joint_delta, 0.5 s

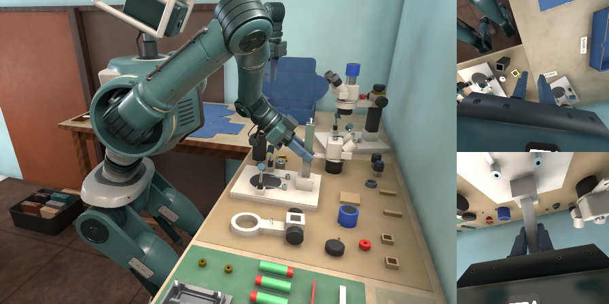R joints 131 9 -129 127 61 -74 135, 457 -79 118, 77 -17 -61, 22 98 0, 22. L joints 135 59 -104 113 121 -104 14, 357 260 251, 0 0 -100, 66 75 0, 22. Torso joints 264. Base. Camera 325 -852 472, -9 91 -41, 100 10 -1

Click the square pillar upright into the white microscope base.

R485500493487496509492478 L498498499497499501498500 B500500500
